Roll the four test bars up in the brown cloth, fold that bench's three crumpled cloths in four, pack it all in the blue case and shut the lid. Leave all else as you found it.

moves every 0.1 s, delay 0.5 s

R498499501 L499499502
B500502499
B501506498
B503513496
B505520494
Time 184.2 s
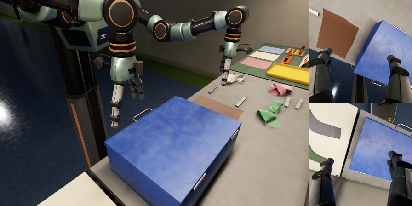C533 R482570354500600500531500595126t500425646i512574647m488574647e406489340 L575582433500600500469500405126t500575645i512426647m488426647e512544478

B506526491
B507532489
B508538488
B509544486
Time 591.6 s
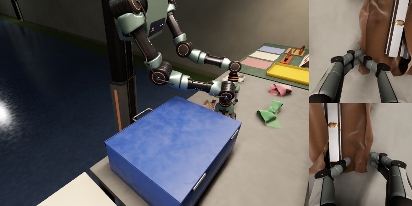C533 R595656450520594528593491464047t500468646i512531646m488532647e507588455 L615654486496595470406507533000t500504646i512496647m488494647e547583538

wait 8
Rt500500501
hold
hold
hold
hold
hold
hold
Rt500499500
hold
hold
R499501501t500500499
hold
hold
hold
hold
Rt500500501
hold
hold
hold
hold
R500500501499500499500t500505500i500496500m500494499
hold
Ri500496500m500495500
Rt500505500i500496500m500495500
R500500500t500505500i500496500m500496500
Rt500505500i500496500m500495500
R500499500500500499500t500505500i500496500m500495500
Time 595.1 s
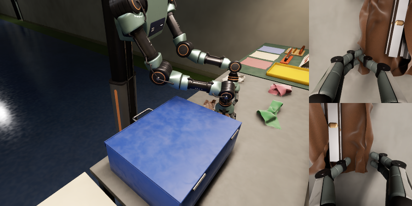C533 R595656450520594527593490464043t500470646i512530646m488529647e507588455 L615654486496595470406507533000t500504646i512496647m488494647e547583538

Rt500505500i500496500
Rt500505500i500496500m500495500
Rt500505500i500496500m500495500
R499498500499500499500t500505500i500496500m500495500
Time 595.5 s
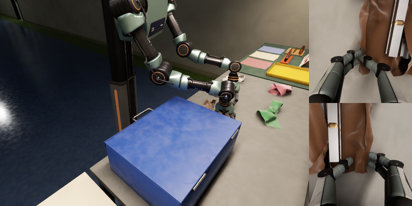C533 R595656450521594527593490464032t500475645i512525646m488524646e507588455 L615654486496595470406507533000t500504646i512496647m488494647e547583538

Rt500505500i500496500m500495500
Rt500505500i500496500m500495500
Rt500505500i500496500m500495500
Rt500505500i500496500m500495500
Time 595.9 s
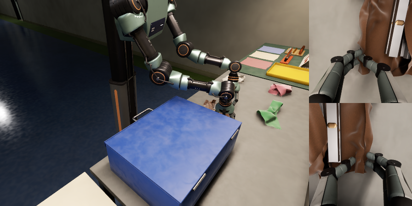C533 R595656450521594527593489464021t500481645i512521646m488519646e506588455 L615654486496595470406507533000t500504646i512496647m488494647e547583538

Rt500505500i500496500m500495500
Rt500505500i500496500m500495500
Rt500505500i500496500m500495500
Rt500505500i500496500m500495500
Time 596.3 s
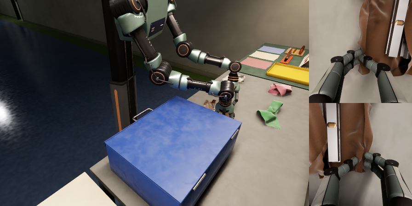C533 R595656450522594526593488464011t500487645i512516646m488513647e506588456 L615654486496595470406507533000t500504646i512496647m488494647e547583538

Rt500505500i500496500m500495500
Ri500496500m500494499
Ri500496500m500494499
Rt500502499i500496501m500497499
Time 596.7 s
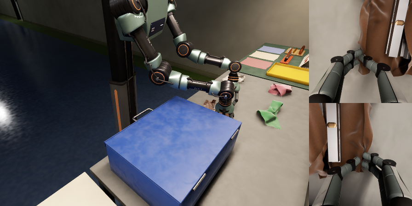C533 R595656450522594526593488464000t500493646i512512646m488507647e506588456 L615654486496595470406507533000t500504646i512496647m488494647e547583538

Ri500495500
R502500500i500495500
R504499499t500509496i500496498m500492497
R505498498t500519490i500489494m500484493
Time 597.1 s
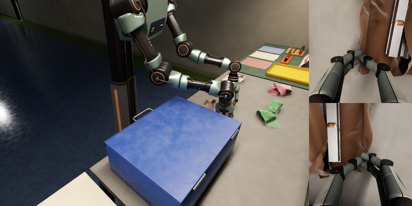C533 R595656450522594526593488464000t500495647i512508646m488506648e506588456 L615654486496595470406507533000t500504646i512496647m488494647e547583538

R505497498t500529481i500481488m500476487
R505497498t500530480i500480488m500475486
R505497498t500524486i500486492m500480489
R505497498t500517491i500492496m500485493
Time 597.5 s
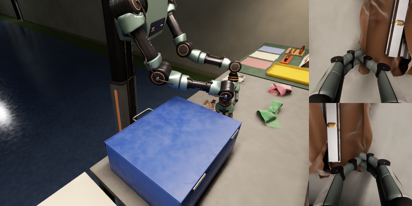C533 R596656450522594526593488464000t500494647i512504647m488505648e507588455 L615654486496595470406507533000t500504646i512496647m488494647e547583538

R505497498t500515492i500493496m500486493
R505498498
R505498498i500492496
hold
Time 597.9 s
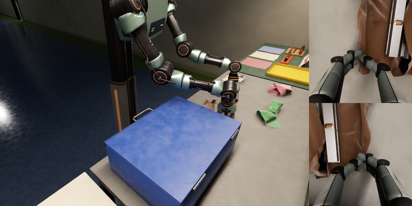C533 R598655449522594526593489464000t500497645i512500645m488504647e509586454 L615654486496595470406507533000t500504646i512496647m488494647e547583539

hold
hold
hold
hold
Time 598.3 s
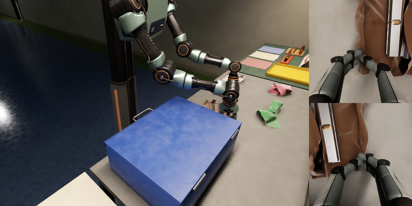C533 R600655448522594526593488464000t500497645i512502645m488504648e512585453 L615654486496595470406507533000t500504646i512496647m488494647e547583539

hold
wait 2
R499498500
hold
hold
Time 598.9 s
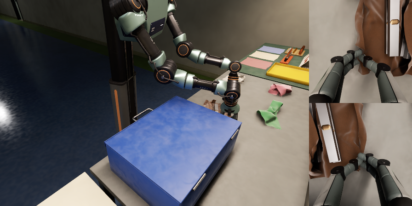C533 R601655448522594526593488464000t500497645i512502645m488504648e512585453 L615654486496595470406507533000t500504646i512496647m488494647e547583538

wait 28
R501499500 L502498500
R502499499 L504498499500500499500
R503499499 L505499498
R502499499 L504500498500500499500
R503498499500500499500 L505499498
R502499499 L505498499499500498500
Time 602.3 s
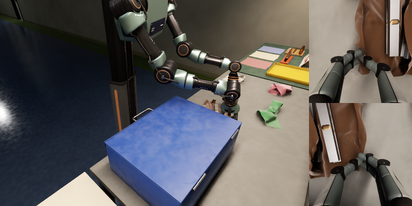C533 R601654448522594526593488464000t500497645i512502645m488504648e512585453 L615654486496595470406507533000t500504646i512496647m488494647e547582538

R502499499 L504498499
R502499499 L504499499
R503498499 L505499498500500499500
R503499499 L505499498500499498500
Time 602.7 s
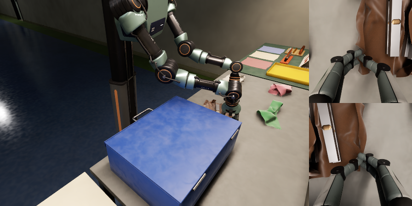C533 R603654448522594526592488464000t500497645i512502645m488504648e514584452 L618654485497595470406508533000t500504646i512496647m488494647e550581538

R503499499 L504499498
R502499499 L504498498499500498500
R502499499500500499500 L505498499
R502499499 L505499499
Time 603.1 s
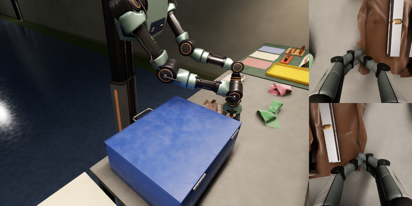C533 R604654447523594526592488464000t500497645i512502645m488504648e515583451 L620654484499595469406510533000t500504646i512496647m488494647e552579537

R503498499 L505498498499500499500
R503498499 L505498498
L502499500500500499500
hold
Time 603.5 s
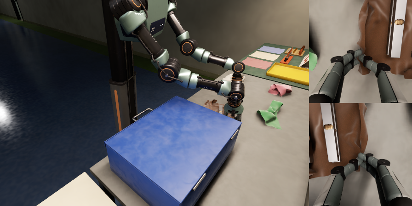C533 R605655447523594526592488464000t500497645i512502645m488504648e516582450 L622654483501595469406512533000t500504646i512496647m488494647e553579537

hold
hold
L499499500
hold
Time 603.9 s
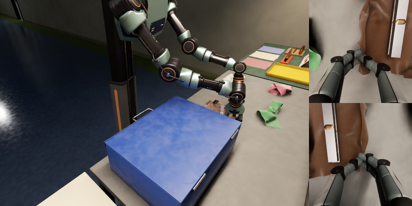C533 R607654446523594526592487464000t500497645i512502645m488504648e518581450 L625654483502595468406513533000t500504646i512496647m488494647e555577537

hold
R499500500t500514493i500493497m500487494 Lt500484491i500511494m500512494
Rt500505496i500500499m500495496 L499499501t500493495i500504497m500505497
R499500500t500492499i500509500m500506498 L499500501t500506498i500494499m500495499
Rt500486500i500513501m500512499 Lt500512500i500489500m500490500
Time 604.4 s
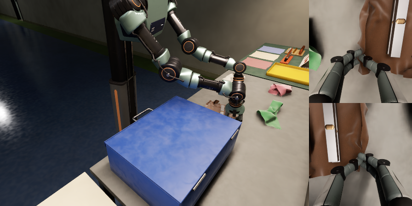C533 R607654446523594526592487464000t500497645i512502645m488504648e517581450 L624654483502595468406513533000t500504646i512496647m488494647e555577537

R499500500t500485501m500513500 L499500500t500513500i500488500m500489500
Rt500489501i500508501 L499500500m500493500
Rt500496500m500503500 Lt500503500i500497500m500497500
R499499501t500500501
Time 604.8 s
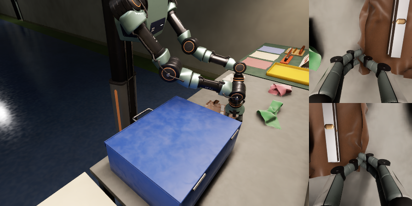C533 R607655446523594526592487464000t500496644i512504645m488505647e518581450 L624654483502595468406513533000t500506645i512495646m488493646e555577537

Rt500501500m500499500
hold
hold
R499494500 L498494501
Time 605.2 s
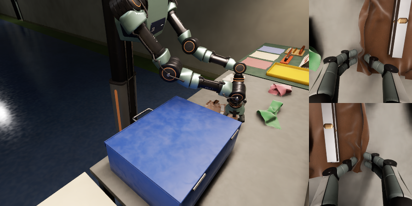C533 R607655446523594526592487464017t500482645i512516646m488517646e518581449 L625655482502595468406513533016t500517645i512484646m488484646e555576537

R498489500 L498489501
R498487501 L499486500
R498487501 L498487500
R499486501 L498487501
R500487501 L499488501
R499492501 L500492501
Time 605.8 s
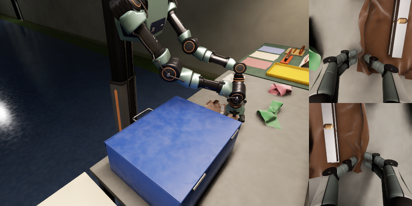C533 R607654446523594526592487464016t500483645i512516646m488516646e517581450 L625654483502595468406513533016t500517645i512484646m488484646e554577537

R499497500
hold
hold
hold
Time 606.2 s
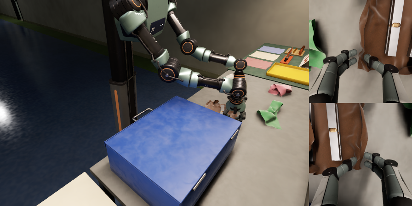C533 R607649446523594526592487464016t500483645i512516646m488516646e516582451 L624649483502595468406513533016t500517645i512484646m488484646e553578537

L498498500
R498498503500500501500t500505500i500496500m500495500 L496498500500500501500t500495500i500504500m500505500
R496497506501500503500 L491498499500500504500
R495496508503499505500t500505500i500496500 L488497498501501506500i500505500m500505500
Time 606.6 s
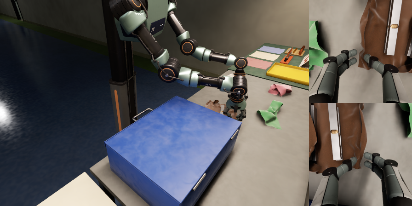C533 R607648446523594526592487464016t500483645i512516646m488516646e516582451 L625647483502595468406513533016t500517645i512484646m488484646e553578537

R495496508504499506500t500503499m500498499 L486496498501501507500t500497499i500502499m500502499
R495496508504499506500t500508497i500494498m500494498 L486496498500501507500t500492497i500506498m500506498
R494497509503499506500t500502499i500499499m500499499 L486497499500501507500t500498500i500501500m500501500
R495497509503498506500t500505498i500496499m500496499 L486497499501502507500t500495498i500504499m500504499
R495496509504498506500t500496502i500501502m500502502 L486497498501501507500t500504501i500499501m500498501
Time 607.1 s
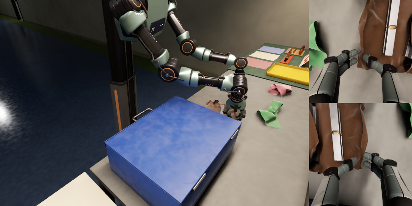C533 R606647448521594527593490464009t500487645i512513646m488512647e517581451 L622647482499595468406510533009t500513645i512487646m488487647e553578536

R496497507503499505500 L489497499500501506500t500503501i500499501
R497498504t500496502i500502501m500502501
hold
L499499500
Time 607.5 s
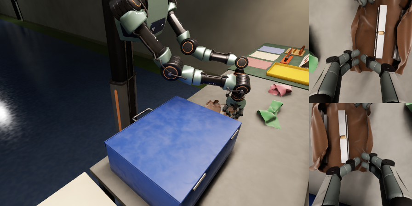C533 R604646451512594533594500465000t500492644i512509645m488509645e521578451 L617646481489594469406500534000t500508644i512491646m488491646e553577535

hold
hold
R499506500 L499506501
R499512500 L499512501
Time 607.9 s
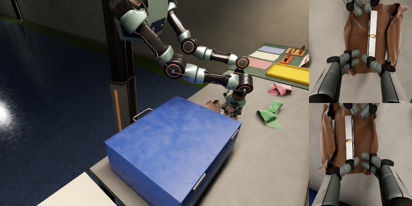C533 R603646453506593536594507467005t500489645i512510647m488510647e522577450 L613646481482594470407494536004t500511645i512490646m488490646e554577535

R499515500 L499516501
R499515500 L499515500
R498513500 L498512501
R498509500 L499508501
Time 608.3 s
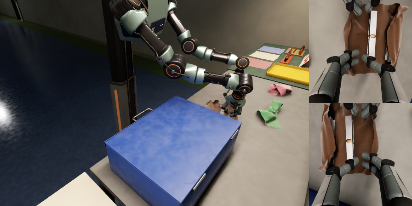C533 R603646453506593536594507467005t500488645i512511647m488510646e523577450 L613646481482594470407494536004t500511645i512490646m488490646e554576535

R498505501 L499506501
R498503501 L499504501
R499502501 L498502501
R499502500 L498501500
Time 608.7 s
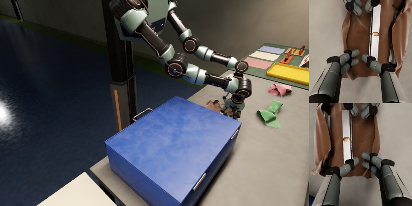C533 R603653453506593536594507467005t500488645i512511647m488510646e525575448 L613653481482594470407493536004t500511645i512490646m488490646e557574535

R498501500 L498501500
hold
L498500501
Rm500502501 Lm500499501
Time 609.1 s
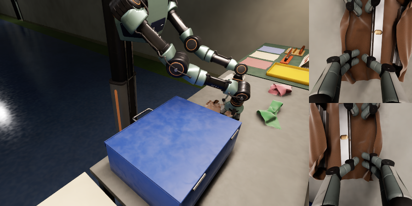C533 R603655453506593536594507467005t500488645i512511647m488510646e526574448 L614656481482594470407494536004t500511645i512490646m488490646e558573535

hold
Rt500496500i500503500m500506501 Lt500504500i500496500m500495501
R497500501t500486500i500512500m500516501 Lt500513500i500487500m500484501
R496500501500500499500t500475499i500519500m500526500 L497500502t500517500i500483500m500476501
